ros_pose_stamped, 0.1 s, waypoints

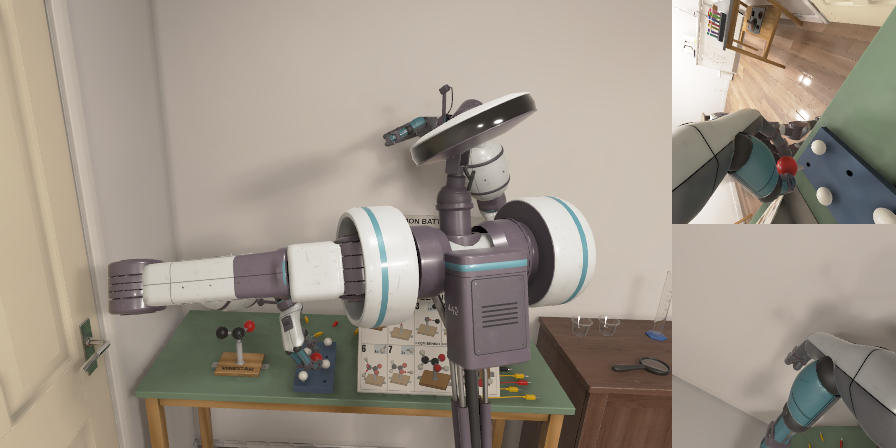R 619 -55 710, 24 89 -38, 94 -31 -13, 119, tips 21 -14 152, 30 130 154, 6 130 155. L 397 231 112, 8 -63 -77, 91 -26 31, 26, tips 22 -36 153, 33 -83 155, 8 -81 154. Base. Camera -761 471 926, 92 -24 -32, -25 -97 1
right_pose: {position: {x: 0.6195, y: -0.0553, z: 0.7101}, orientation: {x: -0.693, y: -0.457, z: -0.418, w: 0.369}}
right_gripper: {position: 0.1190}
right_thumb: {thumb_x: 0.0213, thumb_y: -0.0136, thumb_z: 0.1519}
right_index: {index_x: 0.0299, index_y: 0.1296, index_z: 0.1536}
right_middle: {middle_x: 0.0058, middle_y: 0.1302, middle_z: 0.1545}
left_pose: {position: {x: 0.3972, y: 0.2313, z: 0.1117}, orientation: {x: 0.780, y: 0.528, z: -0.151, w: 0.302}}
left_gripper: {position: 0.0257}
left_thumb: {thumb_x: 0.0222, thumb_y: -0.0358, thumb_z: 0.1530}
left_index: {index_x: 0.0333, index_y: -0.0830, index_z: 0.1545}
left_middle: {middle_x: 0.0077, middle_y: -0.0810, middle_z: 0.1543}
base: {forward: 0.0000, left: 0.0000, turn_left: 0.000}

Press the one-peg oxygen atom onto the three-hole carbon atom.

right_pose: {position: {x: 0.6191, y: -0.0546, z: 0.7112}, orientation: {x: -0.693, y: -0.457, z: -0.420, w: 0.367}}
right_thumb: {thumb_x: 0.0212, thumb_y: -0.0135, thumb_z: 0.1519}
left_pose: {position: {x: 0.3967, y: 0.2394, z: 0.1141}, orientation: {x: 0.755, y: 0.541, z: -0.140, w: 0.341}}
left_gripper: {position: 0.0119}
left_thumb: {thumb_x: 0.0245, thumb_y: -0.0684, thumb_z: 0.1405}
left_index: {index_x: 0.0311, index_y: -0.0656, index_z: 0.1495}
left_middle: {middle_x: 0.0075, middle_y: -0.0633, middle_z: 0.1473}
base: {forward: -0.0001, left: 0.0001, turn_left: 0.001}
